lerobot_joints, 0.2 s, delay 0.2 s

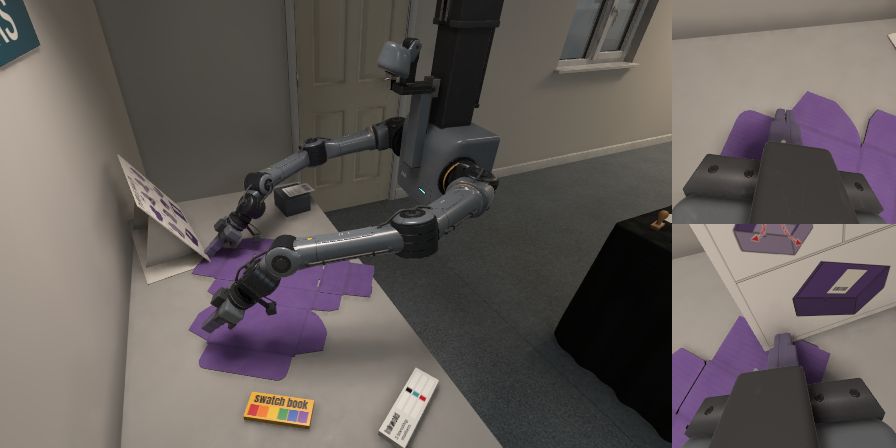R joints 80 10 -84 53 -42 -34 108, 791 -45 26, 74 7 -67, 9 -100 0, 0. L joints 97 36 -110 57 -37 6 102, 796 317 66, 65 -19 -73, -28 -96 0, 0. Torso joints 230. Base. Camera 696 978 760, -27 -79 -55, -95 31 2
{"right_j1.pos": 79.9, "right_j2.pos": 9.8, "right_j3.pos": -83.5, "right_j4.pos": 52.8, "right_j5.pos": -41.9, "right_j6.pos": -34.4, "right_j7.pos": 108.2, "right_grip.pos": 0, "left_j1.pos": 96.9, "left_j2.pos": 36.1, "left_j3.pos": -109.9, "left_j4.pos": 56.8, "left_j5.pos": -36.7, "left_j6.pos": 6.3, "left_j7.pos": 102.4, "left_grip.pos": 0, "t1.pos": 229.7, "forward.pos": 0.0, "left.pos": 0.0, "turn_left.pos": 0.0}

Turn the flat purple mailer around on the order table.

{"right_j1.pos": 79.9, "right_j2.pos": 9.8, "right_j3.pos": -83.5, "right_j4.pos": 52.9, "right_j5.pos": -41.9, "right_j6.pos": -34.4, "right_j7.pos": 108.2, "right_grip.pos": 0, "left_j1.pos": 91.2, "left_j2.pos": 25.5, "left_j3.pos": -111.7, "left_j4.pos": 34.0, "left_j5.pos": -34.5, "left_j6.pos": 17.5, "left_j7.pos": 97.9, "left_grip.pos": 5, "t1.pos": 229.7, "forward.pos": 0.0, "left.pos": 0.1, "turn_left.pos": 0.0}
